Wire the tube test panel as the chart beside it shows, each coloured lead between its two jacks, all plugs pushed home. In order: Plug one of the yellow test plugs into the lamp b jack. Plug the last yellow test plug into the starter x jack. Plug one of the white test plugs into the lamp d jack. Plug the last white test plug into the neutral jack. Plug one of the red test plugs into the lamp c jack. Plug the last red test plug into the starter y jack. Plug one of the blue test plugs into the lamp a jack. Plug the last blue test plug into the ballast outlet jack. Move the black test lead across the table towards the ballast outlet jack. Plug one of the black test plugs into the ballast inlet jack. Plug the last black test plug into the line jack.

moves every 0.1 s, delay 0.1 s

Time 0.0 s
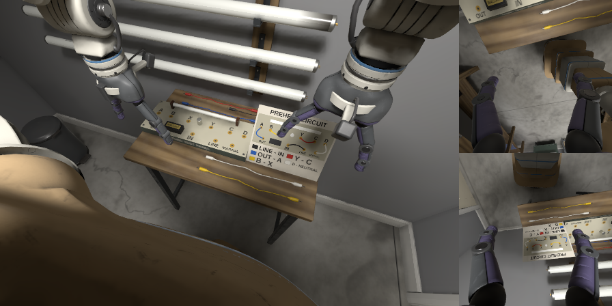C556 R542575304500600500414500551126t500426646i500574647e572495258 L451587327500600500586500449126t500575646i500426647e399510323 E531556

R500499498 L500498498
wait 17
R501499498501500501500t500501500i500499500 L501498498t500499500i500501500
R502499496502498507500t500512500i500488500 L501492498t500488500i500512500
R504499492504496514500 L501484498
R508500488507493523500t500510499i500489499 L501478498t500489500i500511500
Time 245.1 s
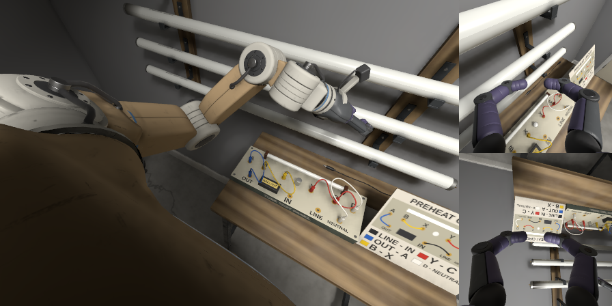C553 R620610226523577560407500536025t500479630i500521631e594567133 L579583340584550520524500403024t500521630i500480631e479584334 E546553

hold
hold
hold
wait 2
L497499500
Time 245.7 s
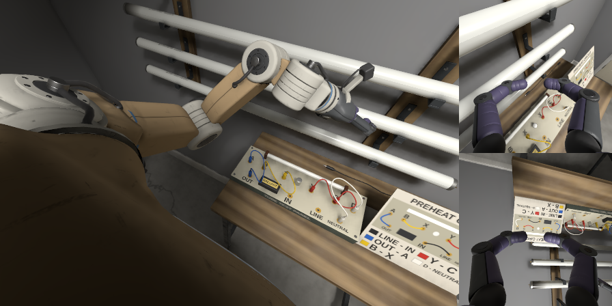C553 R620610226523577560407500536025t500479630i500521631e594567133 L579582339584550521524500403024t500521630i500480631e481583333 E546553

hold
hold
hold
R499500500 L498499500
R499504500e501505501 L498503500e502508497
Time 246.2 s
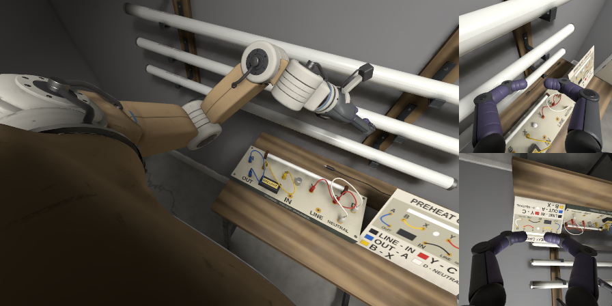C553 R620610226523577560407500536025t500479630i500521631e594567133 L579582339584550521524500403024t500521630i500480631e480583333 E546553

R498509500e501510501 L498510500e503515495
R498515499e502516500 L498516500e504521495
R498520499e501521500 L499521500e503525495
R499525500e499525501 L499525500e501529494
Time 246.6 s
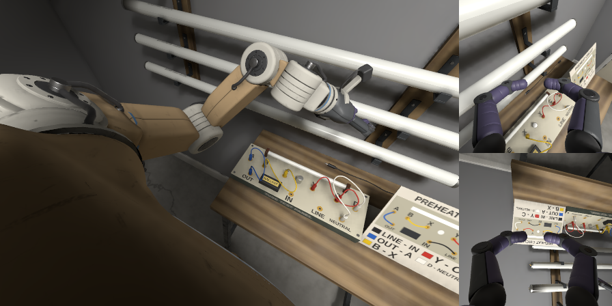C553 R620610226523577560407500536025t500479630i500521631e594566133 L579582340584550521524500403024t500521630i500480631e481584332 E546553

R498527500e498527501 L498527500e499530494
R499524500e500525501 L498523500e500527496
R498521499e501522501 L498521500e502524498
R499519499e502521501 L498520500e503523498
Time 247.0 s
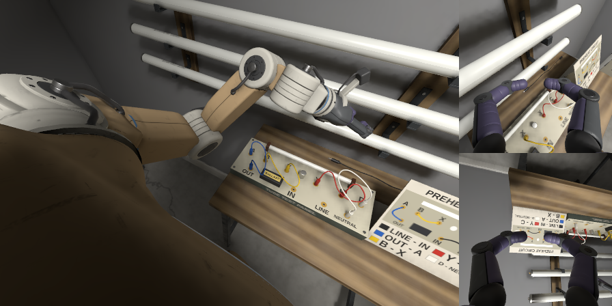C553 R619612226523577560407500536025t500479630i500521631e593567133 L578584339584550521524500403024t500521630i500480631e481586329 E546553

R498521499e501523501 L498522500e502524498
R499521500e501523501 L499521500e502524498
R499521500e501522501 L499521500e502523498
R499520500e502521501 L498520500e503522499
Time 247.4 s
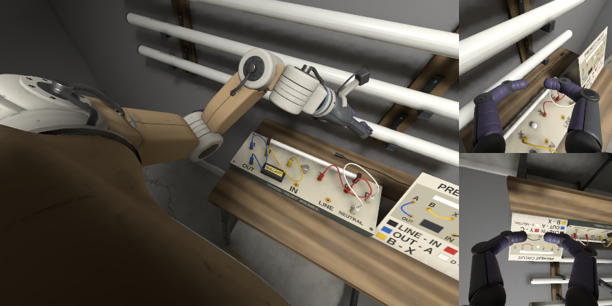C553 R619612225523577560407500536025t500479630i500521631e592567132 L578584339584550521524500403024t500521630i500480631e481586328 E546553

R498519500e502521501 L498519499e503522500
R498521500e501523501 L498521499e502523499
R499521499e501523501 L499521500e502523499
R499521499e501522501 L499521500e502523499
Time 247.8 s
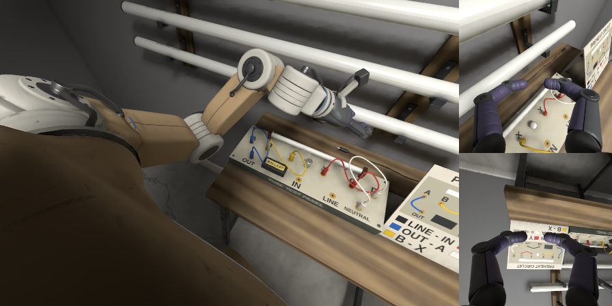C553 R618612225523577560407500536025t500479630i500521631e592567132 L577584338584550521524500403024t500521630i500480631e481587327 E546553

R499520500e502522501 L498520500e503522500
R499521500e502523501 L498521500e502524500
R499520500e502523501 L498520500e503523500
R498519500e503521501 L499518500e506522500
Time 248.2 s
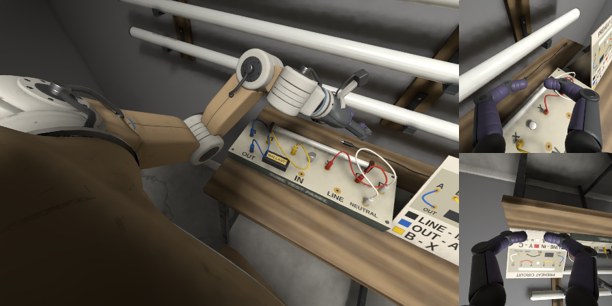C553 R618611224523577560407500536025t500479630i500521631e591567131 L577584337584550521524500403024t500521630i500480631e482587326 E546553

R498512500e505516501 L499512500e509516502
R499506500e504510501 L499506500e507509501
L498501500
hold
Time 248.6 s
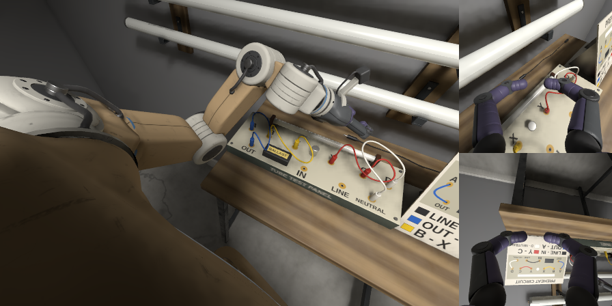C553 R617609223523576560407500536025t500479630i500521631e591567130 L576582337584550521524500403024t500521630i500480631e483587326 E546553

R498499499
hold
hold
L503507504501501499500i500499500
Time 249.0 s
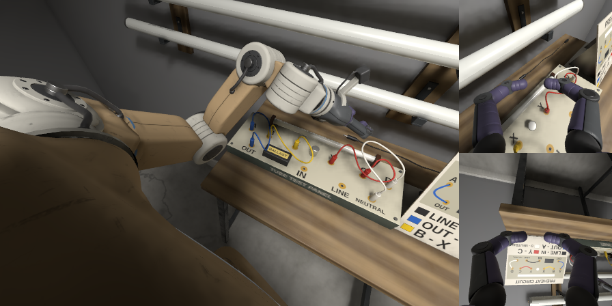C553 R617610223523577560407500536025t500479630i500521631e591567130 L576582337584550521524500403024t500521630i500480631e484587326 E546553

L508516510502502498500
L511524517504503497500
L513526520505504497500
L515526523507505496500
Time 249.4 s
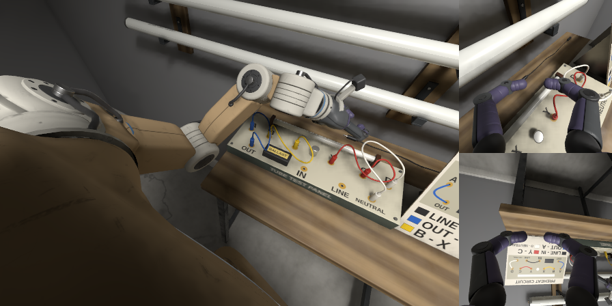C553 R617610223523577560407500536025t500479630i500521631e591567130 L580589341586548519521502402025t500521630i500479631e479592324 E546553

L517525525508506496500
L518524527510508496500
L519522528512510497500
L517521526513511497500
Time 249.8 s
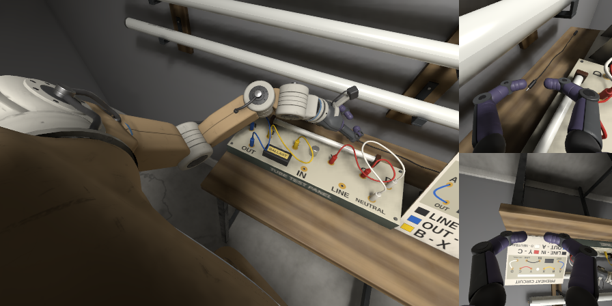C553 R617610223523577560407500536025t500479630i500521631e591567130 L588599351589543516511513401025t500521630i500479631e475592325 E546553

L515521523512511498500
L511523517509510499500
L509524513505509501500
L506524508500506503500
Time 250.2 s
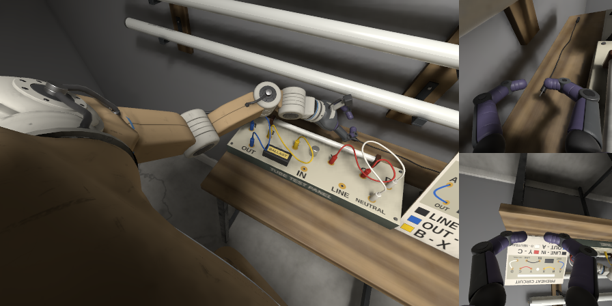C553 R617610223523577560407500536025t500479630i500521631e591567130 L594609359591540508496527404025t500521630i500479631e479587329 E546553

L504522504495503505500
L502519500491499506500
L500515498489497506500
L500510497489496506500
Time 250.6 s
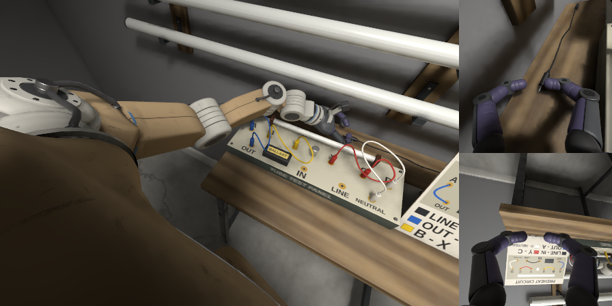C553 R617610223523577560407500536025t500479630i500521631e591567130 L596618361589546502492519402025t500521630i500479631e486580331 E546553

L499507497489496506500
L500504498490496506500
L499504498491497505500
L499501499495498503500
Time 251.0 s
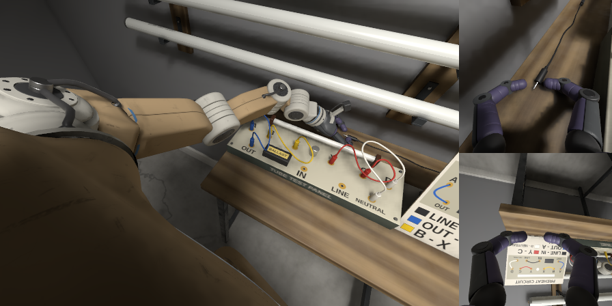C553 R617610223523577560407500536025t500479630i500521631e591567130 L597622360585553499497504400025t500521630i500479631e491576331 E546553

hold
hold
hold
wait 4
L501498497t500501500
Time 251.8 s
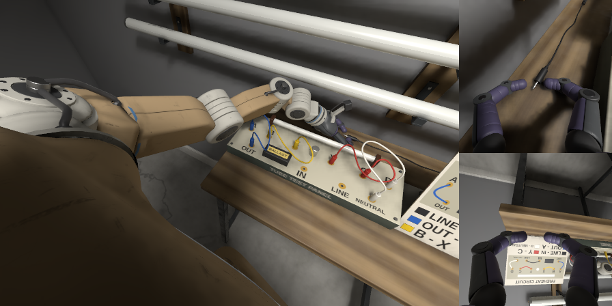C553 R617610223523577560407500536025t500479630i500521631e591567130 L597623360584554498498501400025t500521630i500479631e492574331 E546553

L505498495499499500500
L507499494
L506500495
L503499496
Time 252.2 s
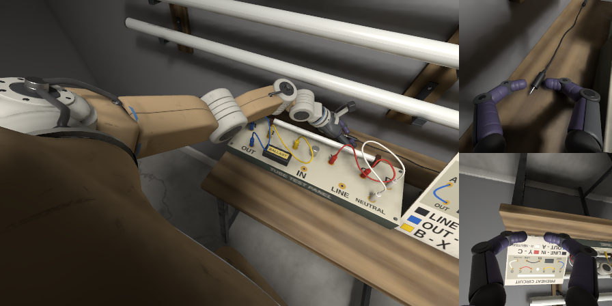C553 R617610223523577560407500536025t500479630i500521631e591567130 L600623358584554499498500400026t500522630i500479631e495573330 E546553

hold
hold
Lt500495500i500505500
hold
Li500505500
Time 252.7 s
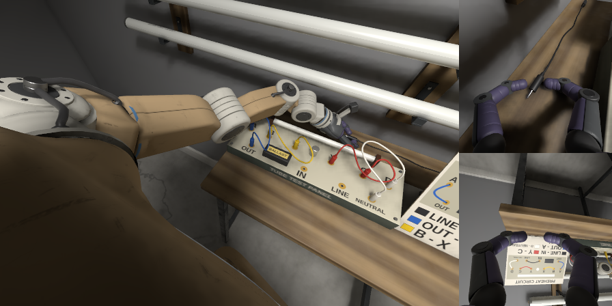C553 R617610223523577560407500536025t500479630i500521631e591567130 L600623358584555499499500400022t500519630i500481630e496572329 E546553

Lt500497500i500505500
Li500505500
Lt500497500i500505500
Lt500497500i500505500
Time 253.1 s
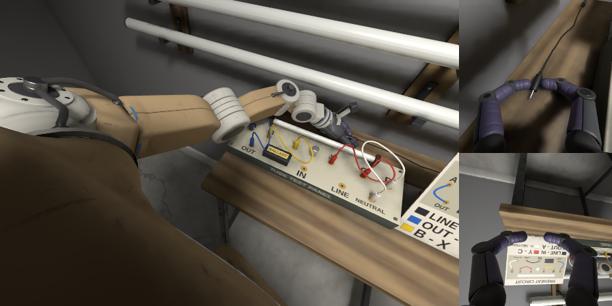C553 R617610223523577560407500536025t500479630i500521631e591567130 L600623358584555499499500400013t500516630i500486631e496573329 E546553

Lt500501500i500501500
Lt500499499i500503498
Lt500497498i500506496
Lt500495497i500508495
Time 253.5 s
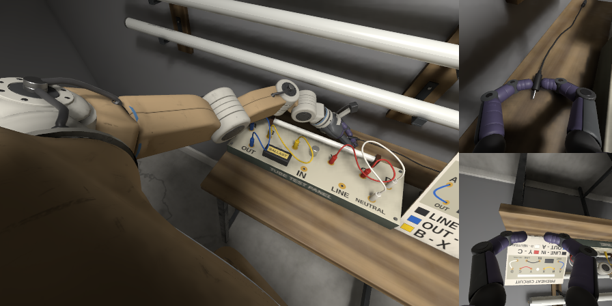C553 R617610223523577560407500536025t500479630i500521631e591567130 L600623358584555499499500400010t500516630i500489630e496572329 E546553

hold
Lt500496498i500504499
Lt500497499i500501501
hold
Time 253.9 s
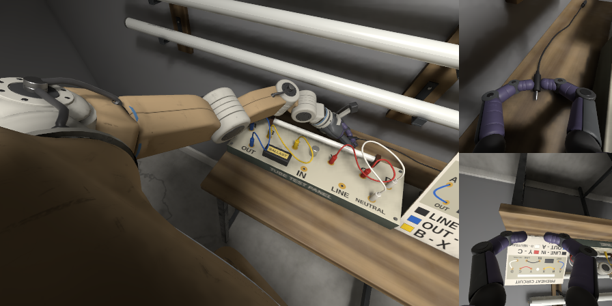C553 R617610223523577560407500536025t500479630i500521631e591567130 L600623358584555499499500400008t500515629i500490629e496573329 E546553

hold
hold
L498496501505502498500i500504498
L498494502510504495500t500494497i500508496
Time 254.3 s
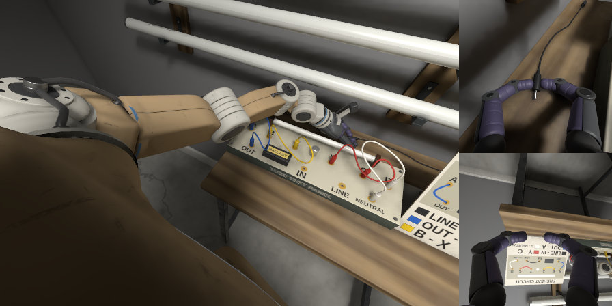C553 R617610223523577560407500536025t500479630i500521631e591567130 L600623358584554499498500400008t500515630i500489630e496573329 E546553

L497490502512504494500t500493496i500510495
L497488501513504494500t500493496
L496483502513503494500t500492496i500510495
L495479500513503494500
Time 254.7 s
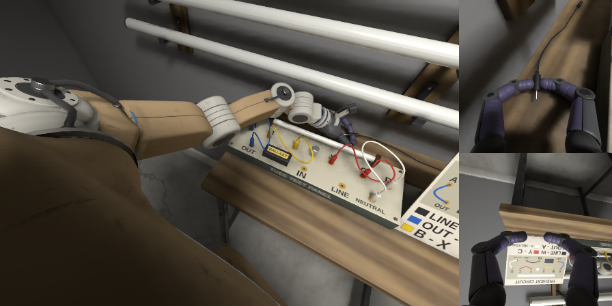C553 R617610223523577560407500536025t500479630i500521631e591567130 L600619359588548503493518402007t500514630i500490629e491578329 E546553

L492475496508500495500e480514502
L490473492503497495500e480514500
L488472488497493496500t500491494i500512494e482516496
L486471484493491497500t500489493i500514492
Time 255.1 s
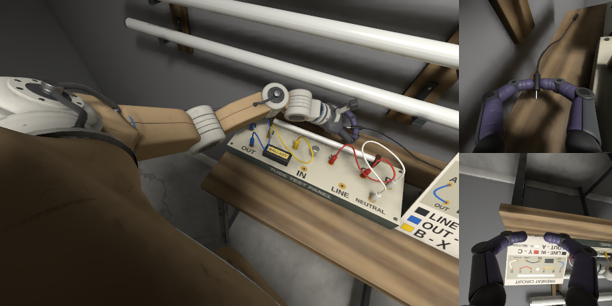C553 R617610223523577560407500536025t500479630i500521631e591567130 L597609357590542509497528404007t500514630i500490630e483584330 E546553

L483471477489490496500t500488492i500516490
L481470473487489495500t500486491i500518489
L481469471487490494500t500485490i500521487
L484468472490493493500t500484489i500523485
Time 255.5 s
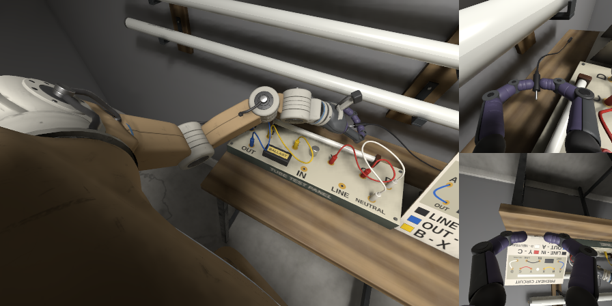C553 R617610223523577560407500536025t500479630i500521631e591567130 L590598348591539516512512402006t500513630i500490630e476592325 E546553

L488466477493496492500
L492463482495498492500t500483489i500524483
L497459488498501491500
L500455493499504491500t500484489i500523484
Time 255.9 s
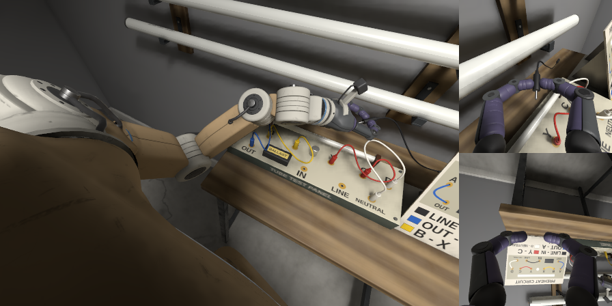C553 R617610223523577560407500536025t500479630i500521631e591567131 L586584340593531518518502402006t500513630i500490630e474596320 E546553

L502450497500506490500t500488492i500518489e511486514
L504448499501507489500t500491494i500514492e512484516
L504453499501507489500t500492495i500513493e511485513
L503464499501505491500e508489509
